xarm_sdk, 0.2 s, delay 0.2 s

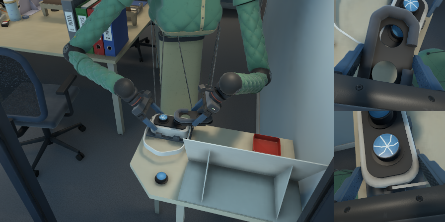R 559 -221 54, 26 65 -71, 93 -37 0, 96. L 626 -68 118, -10 -59 -80, -99 16 0, 83. Camera 1489 -295 855, -77 10 -63, 12 99 0
right.set_servo_cartesian([559.4, -221.1, 53.6, 179.8, -44.5, 68.7])
right.set_gripper_position(739)
left.set_servo_cartesian([625.6, -67.8, 118.2, 179.8, -37.0, -99.0])
left.set_gripper_position(643)

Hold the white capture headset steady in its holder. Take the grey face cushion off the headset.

right.set_servo_cartesian([560.0, -221.2, 53.0, 179.8, -44.2, 68.6])
right.set_gripper_position(661)
left.set_servo_cartesian([659.2, 7.5, 114.0, 180.3, -37.1, -83.5])
left.set_gripper_position(566)
